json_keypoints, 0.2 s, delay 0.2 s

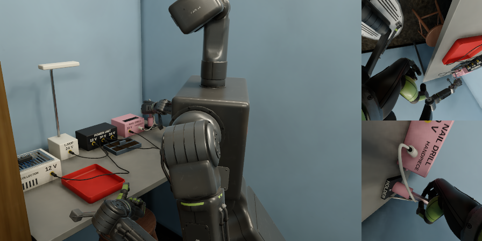R 423 -850 99, 6 -95 -32, 100 8 -5, 3, tips 18 35 106, 18 62 109, 6 45 62, -10 44 56, -22 42 51. L 260 -33 98, 11 -97 19, 12 20 97, 14, tips 17 -27 106, 17 -67 107, 7 -44 74, -10 -41 66, -22 -39 59. Base. Camera -28 733 624, 16 -93 -33, -98 -18 2
{"right": {"points": [416.4, -736.6, 136.6, 411.7, -851.1, 99.1, 434.9, -849.3, 98.0], "thumb": [17.7, 35.2, 106.1], "index": [17.7, 62.1, 108.8], "middle": [6.2, 44.7, 62.4], "ring": [-10.0, 43.6, 55.6], "little": [-21.6, 41.9, 50.8]}, "left": {"points": [246.7, 84.3, 75.3, 262.2, -29.2, 114.9, 258.1, -36.2, 81.8], "thumb": [17.0, -26.6, 106.2], "index": [17.4, -67.4, 107.5], "middle": [6.7, -44.0, 73.6], "ring": [-9.7, -40.6, 65.8], "little": [-21.7, -39.2, 59.0]}, "base": [0.0, 0.0, 0.000]}

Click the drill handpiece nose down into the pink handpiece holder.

{"right": {"points": [416.9, -735.2, 137.7, 410.6, -849.9, 100.5, 437.2, -847.8, 99.2], "thumb": [17.6, 31.3, 106.5], "index": [17.2, 65.0, 108.9], "ring": [-10.5, 43.2, 55.4], "little": [-21.2, 41.9, 51.2]}, "left": {"points": [246.7, 85.1, 75.1, 262.2, -28.4, 114.9, 258.1, -35.5, 81.4], "thumb": [17.3, -26.0, 106.3], "index": [17.4, -67.5, 107.4], "middle": [6.7, -44.0, 73.3], "ring": [-9.8, -40.8, 65.3], "little": [-21.4, -39.3, 58.6]}}
